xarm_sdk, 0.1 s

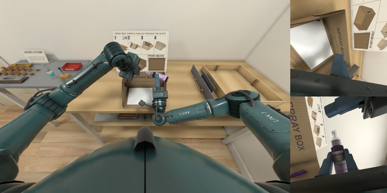R 513 -62 954, 89 4 45, -45 17 88, 29. L 546 41 957, 59 -27 -76, 66 -39 65, 0. Base. Head 0 49. Camera 108 0 1267, 66 0 -75, 0 -100 0
right.set_servo_cartesian([512.8, -61.8, 954.3, 62.9, 9.5, 87.5])
right.set_gripper_position(226)
left.set_servo_cartesian([546.0, 41.5, 957.4, 139.7, -3.1, 62.0])
left.set_gripper_position(0)
base.move(0.0, 0.0, 0.0)
head.move(0.0, 48.6)

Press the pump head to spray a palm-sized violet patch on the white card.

right.set_servo_cartesian([508.9, -52.2, 944.1, 61.8, 11.5, 88.3])
right.set_gripper_position(0)
left.set_servo_cartesian([550.9, 34.3, 959.4, 139.7, -3.1, 63.5])
head.move(0.0, 48.5)
